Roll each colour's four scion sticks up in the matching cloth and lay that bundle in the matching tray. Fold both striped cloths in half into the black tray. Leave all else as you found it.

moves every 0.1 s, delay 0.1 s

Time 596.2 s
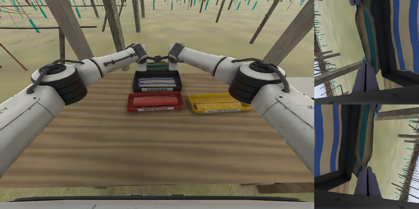C549 R520589418499560580499420560002e560540300 L477589417499561580501580439002e439541300 E500549

R501508483491500500500e506492501 L500508483491500499500
R501509482491500500500e506493501 L500508483491500499500
R501509482491500500500 L500509482491500500500
R501508482491501500500 L500508482491500500500
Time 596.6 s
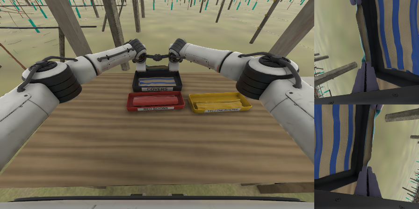C549 R520591410498571571498429571002e563536300 L477592409499571570501570429002e435540299 E500549

R500509482491501499500 L500510482491499500500
R500509483490500499500 L499510483491499500500
R500510484490500500500 L500510483491500500500
R501510484491500500500 L500510484491500500500
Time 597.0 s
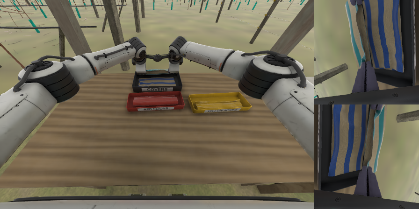C549 R520595402499580560498440580002e563536300 L477596402499580560502560420002e434540299 E500549

R501511484491500500500 L500510484490500500500
R501511484491500500500 L501510484490500500500
R500510486491500500500 L500510486492500500500
R500506491 L500506491495500500500
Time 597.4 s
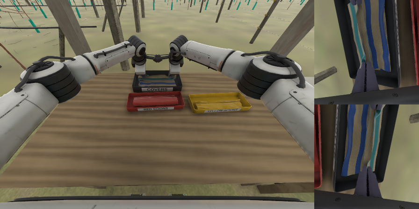C549 R520600395499587548498452587002e562537300 L477600395499588548502548412002e436540300 E500549

hold
L500500500
hold
R500500501499500499500
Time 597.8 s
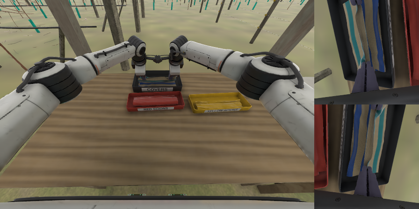C549 R520601394499589546498454589002e562537300 L477601393500589546502546411002e436540300 E500549

hold
R500500500500500500500
hold
hold
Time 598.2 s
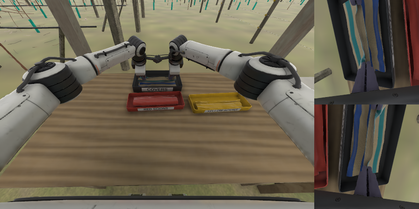C549 R520601394499589546498454589002e561537300 L477601393500589546502546411002e436540300 E500549

R500500499 L500500499499500501500
R500504494497500500500 L500503495497500501500
R501507489495500500500 L500507490496500500500e498498500
R500508488494500499500 L499509487495500500500
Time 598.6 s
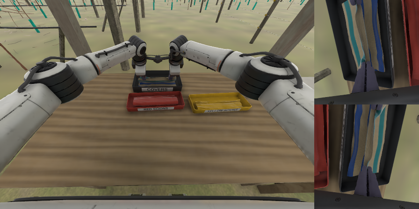C549 R520603392499590543498457590002e562537300 L478602392499590543501543410002e436540300 E500549

R500508488494500499500 L499508488494500500500
R500509489495500500500 L500509490494500500500
R501508491496500500500 L501508491495500500500
R501508493497500500500 L500507492497500500500
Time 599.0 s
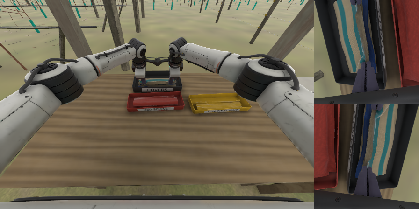C549 R520607387499593536498464593002e561539300 L477607387499593536501536407002e437542299 E500549

R500507493497500500500 L499507493497500500500
R500507494497500500500 L499507494497500500500
R501506496497500500500 L500506495497500500500
R500503497 L500504497
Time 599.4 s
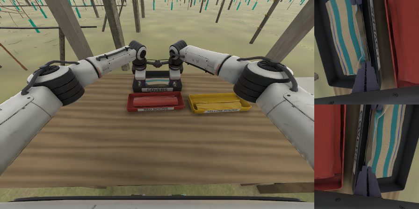C549 R520610385499595532498468595002e561540300 L477610384500595532501532405002e437543299 E500549

R500501499
hold
hold
R500500501500500500510 L500500501501500500505
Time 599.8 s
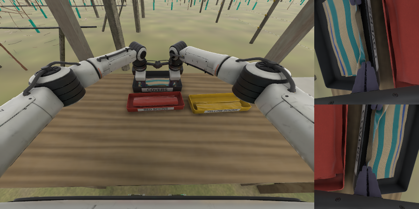C549 R520610384499595531498469595002e561540300 L478611383500595531501531405002e437543299 E500549

R500500501501500500507 L500499502501500500507
R500499501
R501499501500501499509 L500499501500500500507
L500499501501500500500
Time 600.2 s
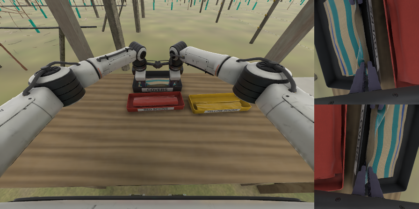C549 R520610385500595532498468595008e561540300 L477610384500595532501532405010e437543299 E500549

R499498501501500500506 L500498501501500500504
R500497501 L500497500
R501495500501500500500 L501495500501500500500
R500491499 L500492500
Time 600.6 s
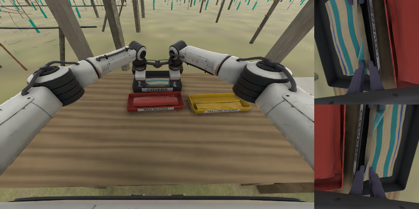C549 R520609385500594533498467594014e562539300 L477609384500594533502533406014e436542299 E500549

R500488499501500500508 L499488499501500500508
R500485499 L500485498
R500483497501500500509 L500483497501500500509
R500480493 L501480494
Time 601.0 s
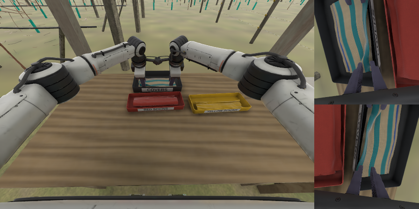C549 R520602384500594534498466594031e564536300 L477603383499594534501534406031e433540299 E500549

R500477489500500500509 L501477490500500500509
R500474486 L500474486
R500474485 L500474484
R500484490 L500484490e491488498
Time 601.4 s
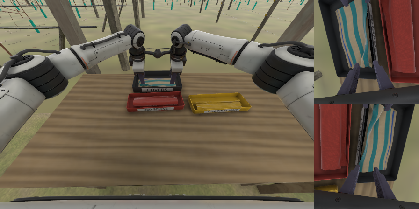C549 R521591379500594535498465594040e571530299 L477592378499594535502535406040e427535299 E500549

R500495497 L500494497
hold
R500501500
hold
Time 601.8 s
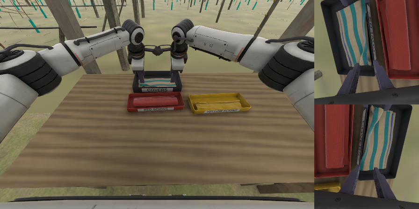C549 R521591378500594534498466594040e571529299 L477591377499594534502534406040e427533299 E500549

L500501502500500500487
L498503515503500500500
L496506529506500500473
L495509532506500500500
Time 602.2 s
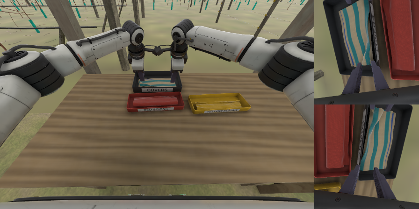C549 R521591378500594534498466594040e571529299 L476592384499592538502538408013e430535299 E500549

L496510529507500500487
L496510525508500500500
L497511521507500500500
L498514518506500500500
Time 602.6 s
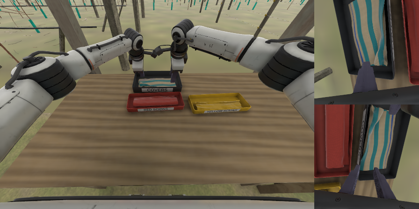C549 R521591378500594534498466594040e572529299 L475597395499588547502547412000e435538300 E500549

L498516515505500501500
L498518512504500501500
L499518509504500500500
L498517506
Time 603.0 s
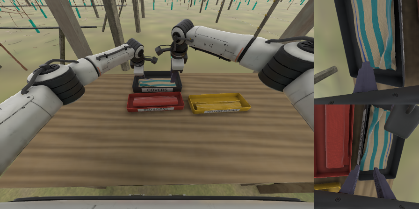C549 R521591378500594534498466594040e571529299 L474604400499585553501553415000e438543299 E500549

L499516503502500500500
L500514500501500500500
L500513497
L500509496499500500500
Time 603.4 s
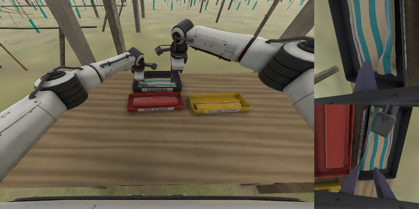C549 R521591378500594534498466594040e571529299 L474611400499584554501554416000e438547299 E500549

L500507495498500500500
L500504493497500500500
L500501490495500500500
L500500489494500500500
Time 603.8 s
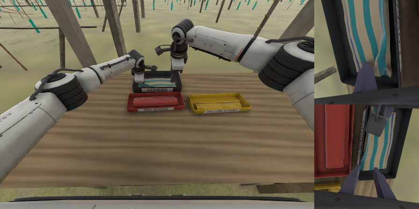C549 R521591378500594534498466594040e571529299 L474613397499587550501550413000e437547299 E500549

L500500488494500500500
L500501487495500500500
L499500488495500499500
L500500489495500499500
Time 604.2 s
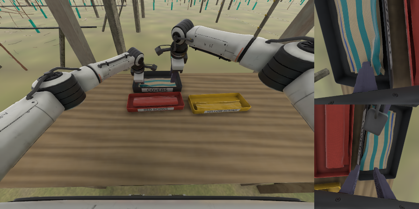C549 R521591378500594534498466594040e571529299 L474613392500590543502543410000e435546299 E500549

L500500489495500500500
L500500489494500500500
L500499490494500500500e503494501
L500499490495500500500
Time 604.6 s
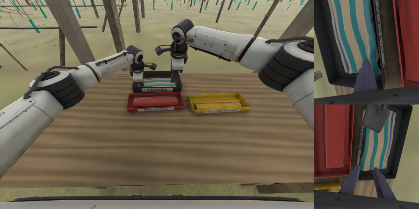C549 R521590378500594534498466594040e571529299 L474612387500594534502534406000e436544299 E500549

L501499491496500500500
L500500494497500500500
L500500498
hold
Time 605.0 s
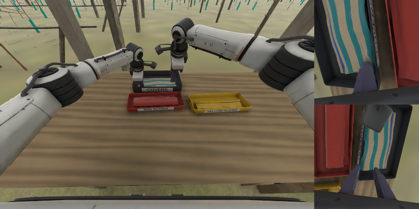C549 R521590378500594534498466594040e571529299 L474612385500595531502531405000e435544299 E500549

hold
L500496500
L500491500501500500500
L500488500
L499486500501500500513
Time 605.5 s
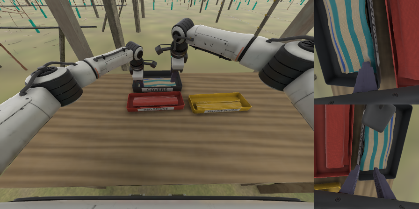C549 R521590378500594534498466594040e571529299 L474609385500595532502532405000e434542299 E500549

L500484499501500500500
L502482496501500500526
L503478492501500500500
L503476488501500500521
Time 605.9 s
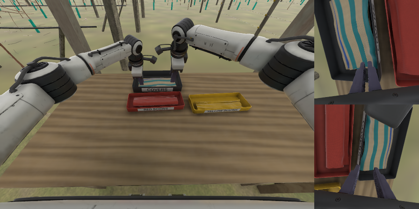C549 R521590378500594534498466594040e571529299 L474602383500594533502533406026e431539299 E500549

L504473485
L505473485e490484498
L503484490500500500500
L501495497
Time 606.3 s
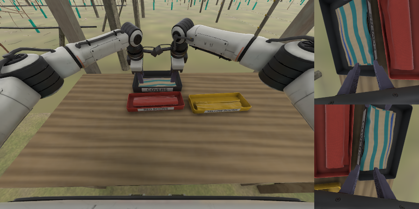C549 R521590378500594534498466594040e571529299 L476591377500594535502535406040e426534299 E500549

L500501500
hold
R501499498499500500518 L499499497500500500518
R505496485498500500500 L494496485498500500500
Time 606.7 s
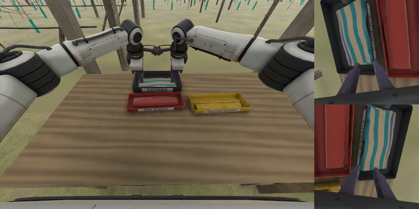C549 R521591377500594534498466594040e571529299 L476591376500594534502534406040e425534298 E500549

R509492472496500500535 L488493472495500500536
R511490466495500500500 L486491465494500500500
R511491465494500500518 L486490465494500500526
R512492465494500500500 L486491465494500500500
